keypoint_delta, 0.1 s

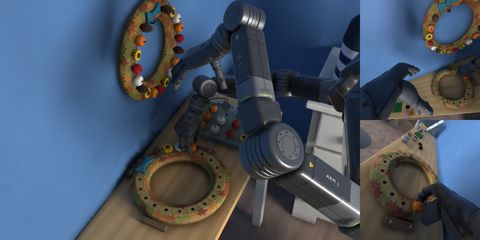R -12 1076 1075, 0 100 0, -62 0 -79, 26, tips 15 25 124, 24 66 125, 7 67 126, -10 43 56, -22 42 51. L 20 657 886, 0 100 0, 97 0 -23, 96, tips 15 12 123, 21 -106 124, 4 -106 125, -13 -107 122, -28 -104 102. Base. Camera 1139, -3 66 75, 100 5 0

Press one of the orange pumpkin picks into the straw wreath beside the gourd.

R500501500503500504497501497t500500500i500501500m499502500r500499500l500500500 L500500500 B500500500
